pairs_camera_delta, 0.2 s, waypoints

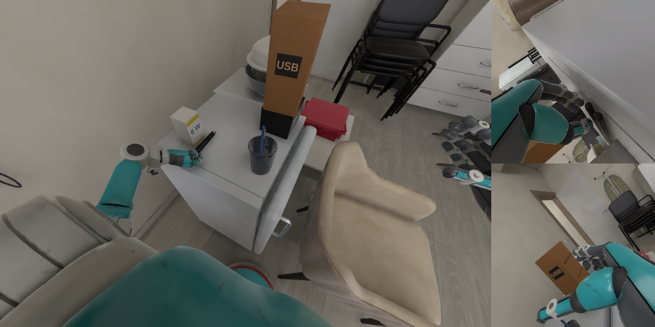R 216 -17 164, -76 -60 23, 64 -67 37, 63, tips 10 -8 81, 14 69 82, 3 70 83, -8 70 80, -19 69 68. L -162 -26 526, 34 -37 86, -88 -45 16, 15, tips 10 -18 82, 15 -42 83, 3 -44 83, -6 -27 42, -14 -26 39. Camera 427, 0 -58 -81

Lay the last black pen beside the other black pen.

R: position x=+0 y=+0 z=+0 | L: position x=+13 y=-10 z=-30 rotation rx=-1.1 ry=-2.1 rz=-0.7 grip=+9 thumb thumb_x=+0 thumb_y=+7 thumb_z=+0 index index_x=+0 index_y=-9 index_z=+0 middle middle_x=+1 middle_y=-7 middle_z=-1 ring ring_x=+0 ring_y=+0 ring_z=+0 little little_x=+0 little_y=+0 little_z=+0
